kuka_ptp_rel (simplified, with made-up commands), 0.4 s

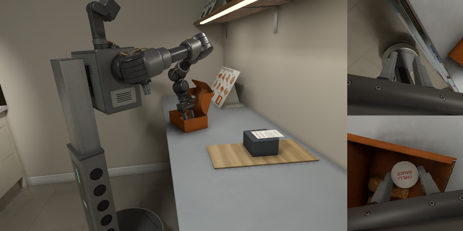R joints 102 4 -127 109 -67 1 92, 453 -148 48, 4 -26 -97, -99 -15 0, 50. L joints 114 53 -117 122 -63 9 -16, 459 300 162, 6 -21 -98, 9 -97 22, 32. Torso joints 781. Base. Camera -358 -1041 490, 58 75 -31, 77 -63 -8

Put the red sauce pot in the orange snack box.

R: PTP_REL {A1 -1.26, A2 -0.63, A3 -1.90, A4 -1.50, A5 1.74, A6 -0.96, A7 -0.69}
R: GRIP(48.5)
L: PTP_REL {A1 0.20, A2 -0.17, A3 0.09, A4 -0.12, A5 -0.15, A6 0.30, A7 0.11}
SET_torso({t1 -2.0})
